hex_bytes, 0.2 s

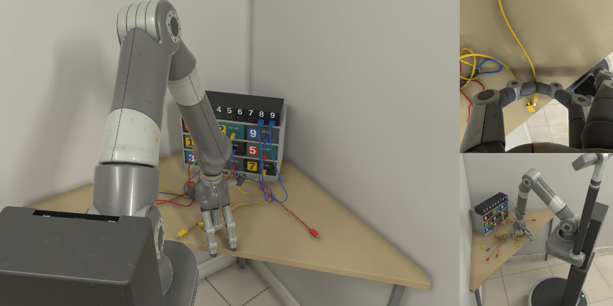R -65 931 929, -6 100 1, 38 3 -92, 0, tips 0 -13 158, 30 109 168, 0 7 160, -30 111 168. Base. Camera 955, 0 59 81, 100 1 0

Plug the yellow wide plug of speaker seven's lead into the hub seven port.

81E85B81C8AD80A8FCFF080080080080080F7FD800800800800800800800800800
